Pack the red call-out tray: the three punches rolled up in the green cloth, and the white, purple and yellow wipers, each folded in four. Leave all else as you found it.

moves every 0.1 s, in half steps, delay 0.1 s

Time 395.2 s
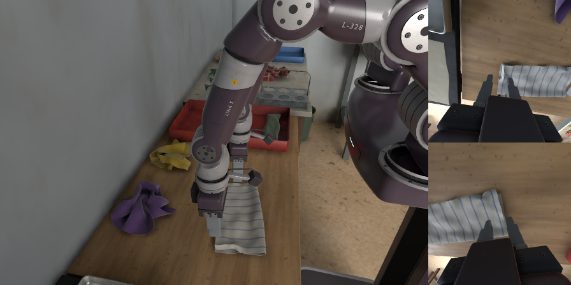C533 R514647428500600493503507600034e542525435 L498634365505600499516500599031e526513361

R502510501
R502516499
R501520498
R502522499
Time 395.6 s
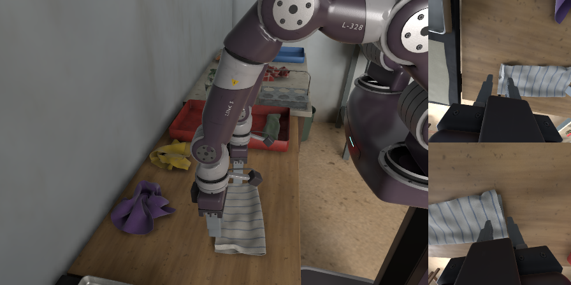C533 R514648428500600493503507600034e542527435 L498634365505600499516500599031e526513361

R504522499
R502518499
R502512499
R502506499
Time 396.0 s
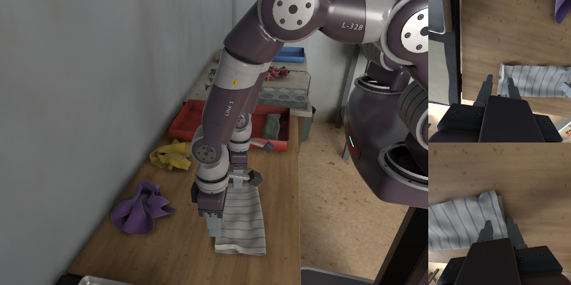C533 R515653427500600493502507600034e540532435 L498634365505600499516500599031e526513361

hold
hold
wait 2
R502502501
R502504501
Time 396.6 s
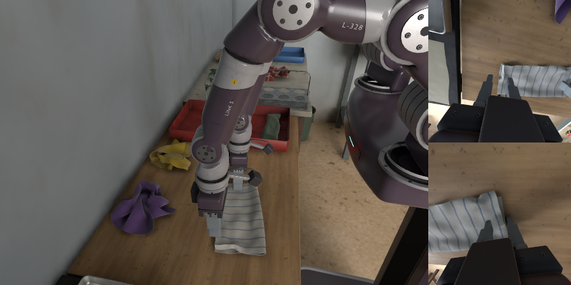C533 R515655427500600493503507600034e540533435 L498634365505600499516500599031e526513361

R502504499
R500504500
R500504500
R500506500
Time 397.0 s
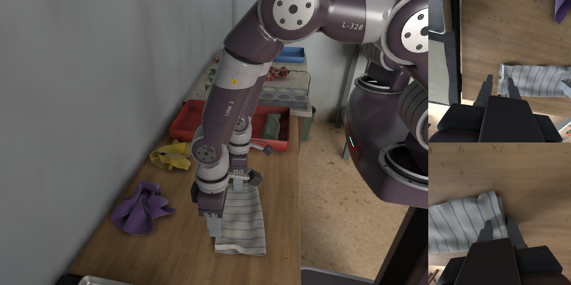C533 R515656427500600493503507600034e540534435 L498634365505600499516500599031e526513361

hold
hold
R501504498500500500494
R501504496
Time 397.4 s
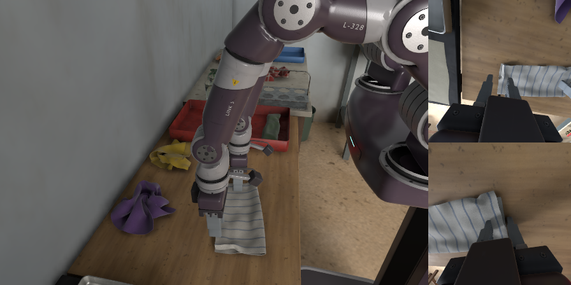C533 R515656427500600493503507600034e540534435 L499634365505600499516500599031e525513362

R500504494499500502489
R500502494
R500502492498500501494
R501504489
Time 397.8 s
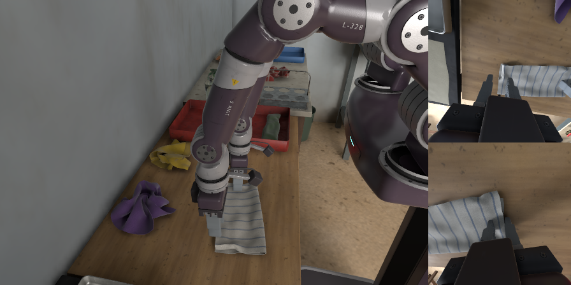C533 R515656427500600494503506600024e540534434 L498634365505600499516500599031e525513362

R502502491498500501494
R502502493
R500504494498500501494
R502504493500500500494
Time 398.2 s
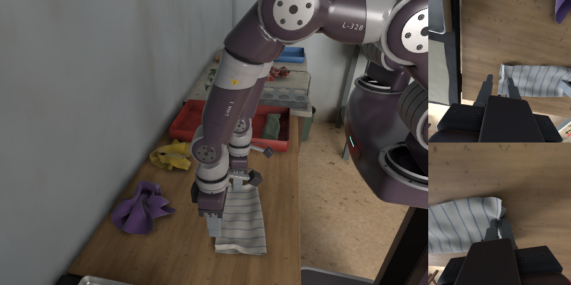C533 R514656425500600493502507600012e540534433 L498634365505600499516500599031e525513361

R503504495 L502498501
R503502495
R503504495
hold
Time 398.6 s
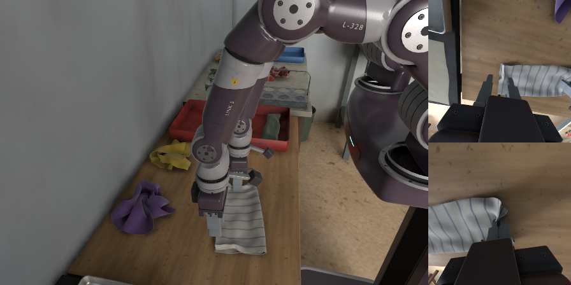C533 R514656424500600493502507600005e540534432 L499634365505600499516500599031e526513362

hold
hold
R502498499
R504494499
R502486499
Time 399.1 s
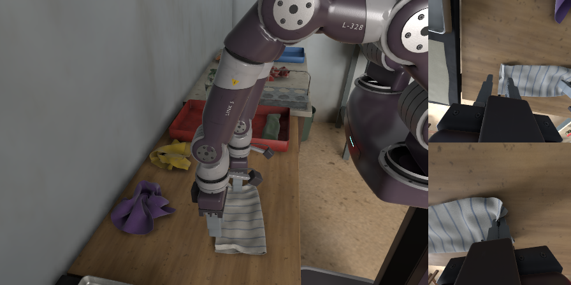C533 R514656423500600493502507600005e540534432 L499634365505600499516500599031e526513362

R501478498
R500466494
R501456489
R500446484502498499500
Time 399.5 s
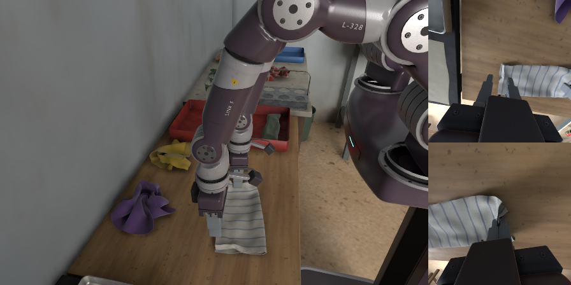C533 R514650422500600493502507600005e541530431 L499634365505600499516500599031e526513362

R499438480504498499500
R498432476504498499500
R499430471504496499500
R501430471504496499500
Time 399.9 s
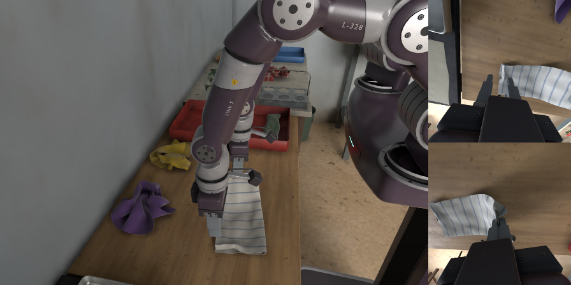C533 R513637418500600496501504600005e545519428 L499634365505600499516500599031e526513362

R497428474504496501500
R497426480502494501500
R496426485502492501500
R497426495501490504500
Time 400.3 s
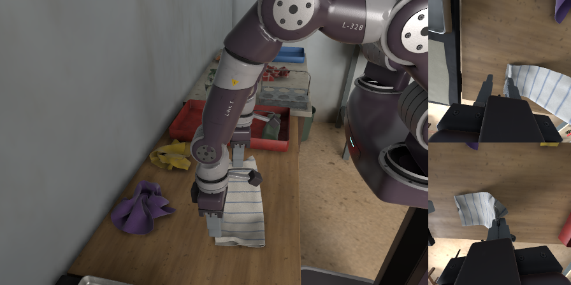C533 R513621412499600499497501600005e552509425 L499634365505600499516500599031e526513362

R495424503500488506500
R494424510500484508500
R493424514500484508500
R494426518500484508500
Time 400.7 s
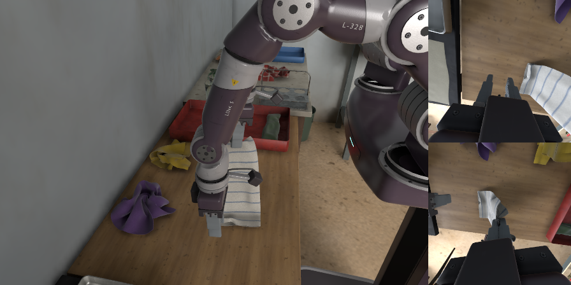C533 R511607413494600499488501599005e559498427 L498634365505600499516500599031e526513362

R494428522500482508500
R494436531500480508500
R493446543504478507500
R494458562506474509500
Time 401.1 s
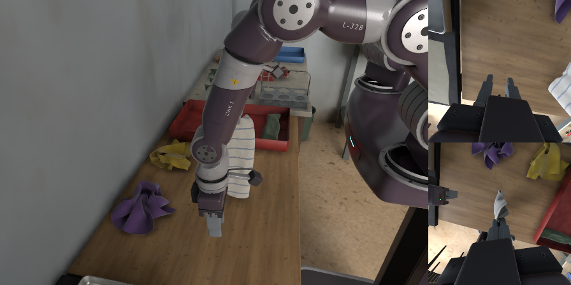C533 R509591419487599497473500596005e567489432 L499634365505600499516500599031e526513362

R493470576508472508500
R493478585512470505500
R493480589514468505500
R494482593512468507500
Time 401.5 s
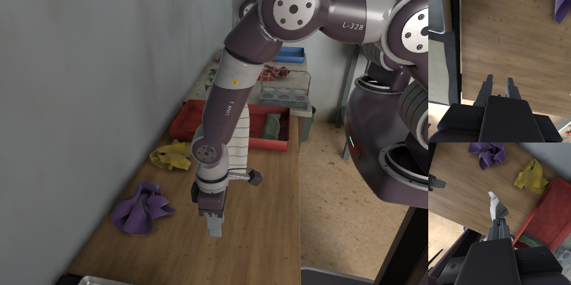C533 R508585433483599499456493589005e572486439 L499634365505600499516500599031e526513362

R495484592512468507500
R494484593514468507500
R494484593514468507500
R492490593514470505500
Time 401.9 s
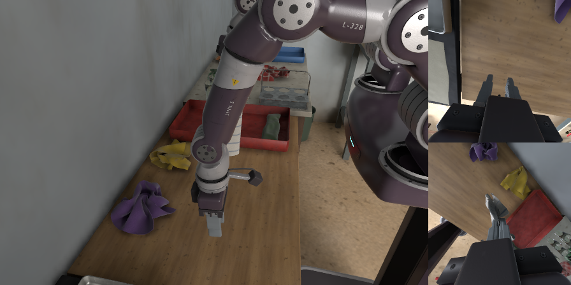C533 R506581454478597503434483573005e574484446 L499634365505600499516500599031e526513361

R490494594516470504500
R487498592516472504500
R487502592517474502500
R485506593516474500500
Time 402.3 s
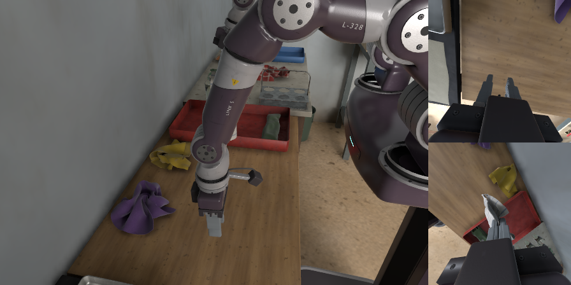C533 R503580474474596507420475555005e574485453 L499634365505600499516500599031e526513361

R485508593517474502500
R485508593517474502500
R485506591517476502500
R487506582516478500500
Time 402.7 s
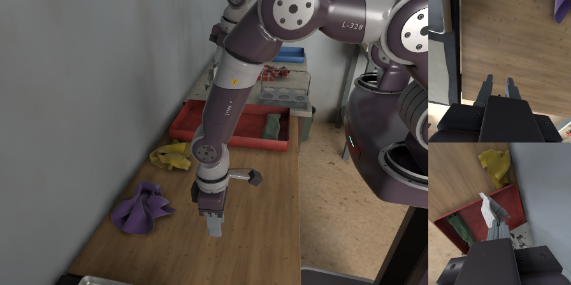C533 R500582494472595512411470535005e570489462 L499634365505600499516500599031e526513361

R489506569515480500500
R492504550511486501500
R494502533507492502500
R498500515504496501500
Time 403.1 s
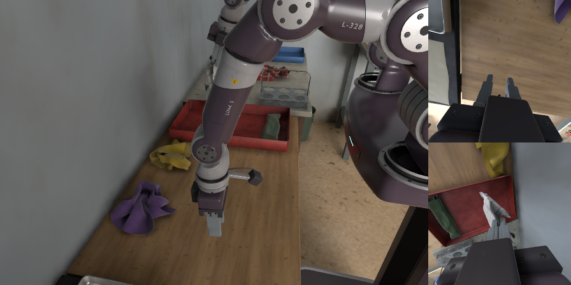C533 R497583507471594516408468521005e567493468 L499634365505600499516500599031e526513362

hold
R502498499
hold
hold
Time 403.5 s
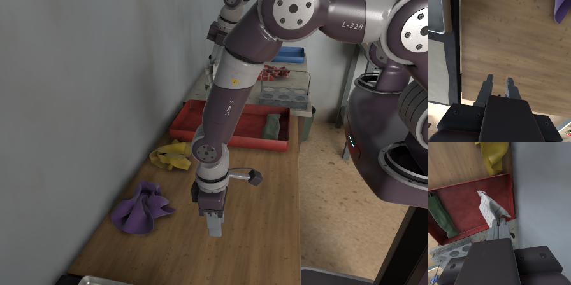C533 R497583508470594516407467519005e566494469 L499634365505600499516500599031e526513362

hold
hold
hold
hold
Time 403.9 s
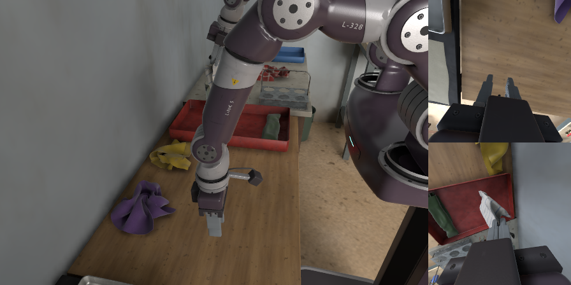C533 R497583508470594516407467519005e566494469 L499634365505600499516500599031e526513362

hold
hold
hold
hold
